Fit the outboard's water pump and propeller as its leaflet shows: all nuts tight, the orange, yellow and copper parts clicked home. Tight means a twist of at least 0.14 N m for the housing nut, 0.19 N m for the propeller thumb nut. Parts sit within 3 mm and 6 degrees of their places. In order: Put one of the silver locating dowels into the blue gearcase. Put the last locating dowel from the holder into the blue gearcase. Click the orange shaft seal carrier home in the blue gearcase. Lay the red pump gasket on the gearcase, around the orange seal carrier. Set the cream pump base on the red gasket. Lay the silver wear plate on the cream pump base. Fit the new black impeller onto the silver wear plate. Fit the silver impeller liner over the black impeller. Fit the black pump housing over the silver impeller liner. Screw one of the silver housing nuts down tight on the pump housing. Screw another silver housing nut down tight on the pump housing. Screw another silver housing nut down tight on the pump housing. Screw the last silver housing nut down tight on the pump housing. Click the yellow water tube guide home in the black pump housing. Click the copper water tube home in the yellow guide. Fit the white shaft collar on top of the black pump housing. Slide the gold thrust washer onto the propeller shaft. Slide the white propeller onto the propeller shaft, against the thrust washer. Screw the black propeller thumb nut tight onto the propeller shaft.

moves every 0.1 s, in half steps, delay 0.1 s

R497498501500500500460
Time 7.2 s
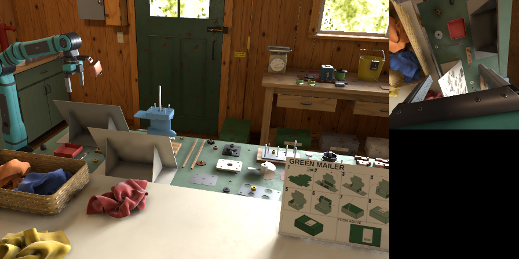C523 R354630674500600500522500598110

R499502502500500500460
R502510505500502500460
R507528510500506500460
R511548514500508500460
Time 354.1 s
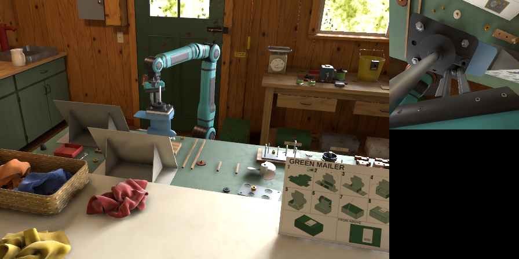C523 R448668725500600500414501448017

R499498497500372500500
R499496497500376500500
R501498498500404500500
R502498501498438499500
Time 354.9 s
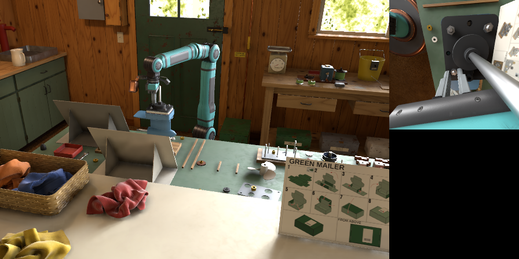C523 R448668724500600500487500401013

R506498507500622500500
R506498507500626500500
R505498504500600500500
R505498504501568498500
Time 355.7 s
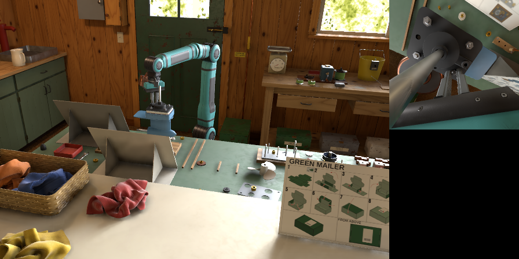C523 R448668725500600499411500454014

R501498503502500501510
R501498503502500501503
R502492501
R502484501
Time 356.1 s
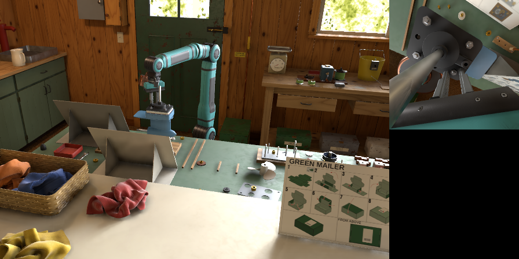C523 R448668725500600500411500454017

R504472502
R503464503
R501462503
R501470503
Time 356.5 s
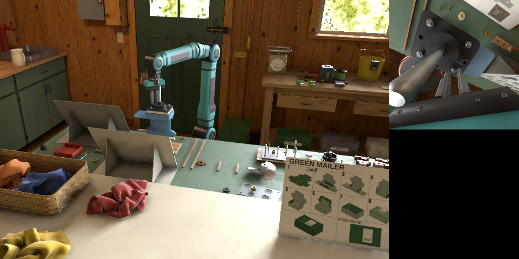C523 R448663725500600500411500454017

R502480501
hold
hold
hold
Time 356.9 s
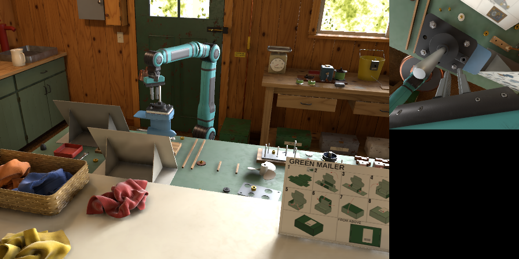C523 R448660725500600500411500454017

B500499500
B500495500
B500488500
B500481500
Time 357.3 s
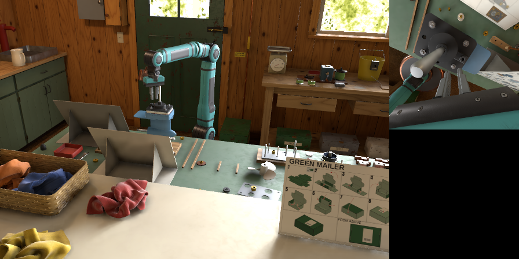C523 R446660726500600500411500454017

B500475500
B500469500
B500462500
B500456500
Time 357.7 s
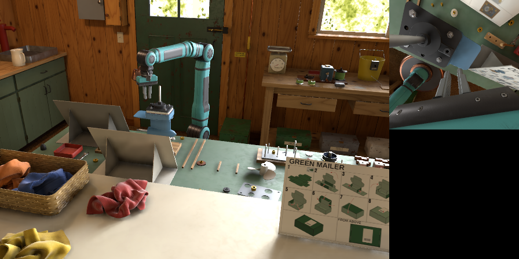C523 R434660729500600500411500454017

B500451500
B500447500
B500442500
B499438500
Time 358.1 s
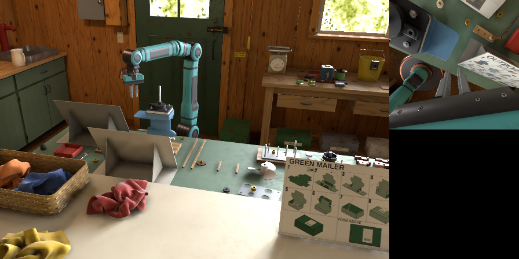C523 R411660734500600500411500454017

B499435500
B500432500
B500429500
B500427500
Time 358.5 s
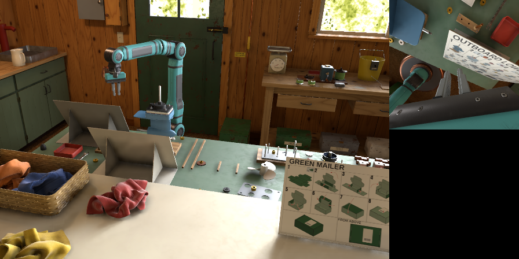C523 R383660740500600500411500454017

B500427500
B500427500
B500427500
B500427500
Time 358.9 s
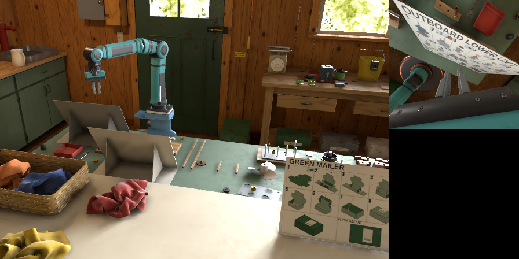C523 R352660747500600500411500454017

B500428500
B499430500
B499433500
B500437500
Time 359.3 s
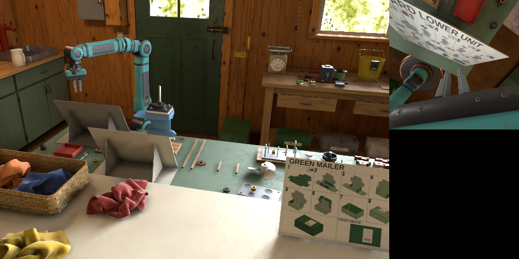C523 R322660754500600500411500454017

B500441500
B500445500
B500449500
B500454500
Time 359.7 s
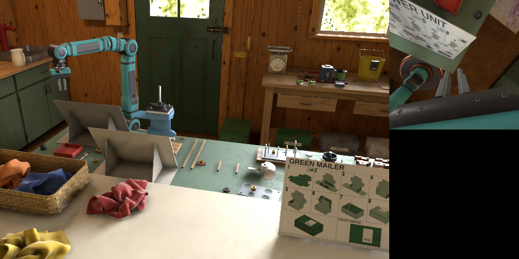C523 R299660760500600500411500454017

B500460500
B500466500
B500472500
B500478500
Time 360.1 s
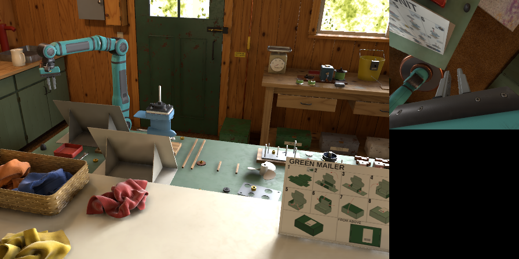C523 R284660763500600500411500454017

B500485500
B500492500
hold
hold
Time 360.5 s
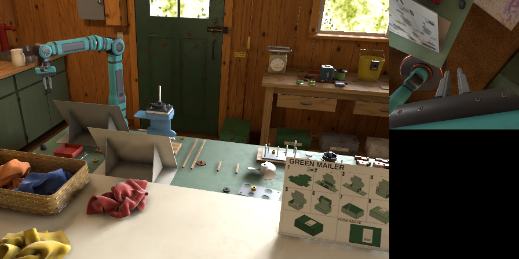C523 R280660764500600500411500454017

hold
hold
R501500492500498500525
R503504479499494502500
R502512457499490502500
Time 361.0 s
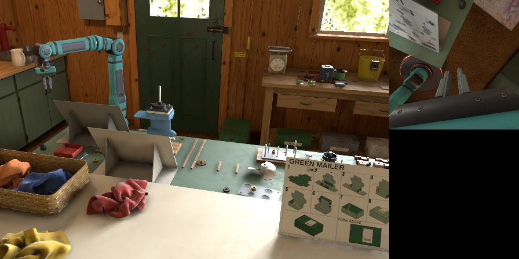C523 R280661763500600500412500453029

R502518437498486504500
R504526414498480504500
R507532398496478505500
R511536389496478505500
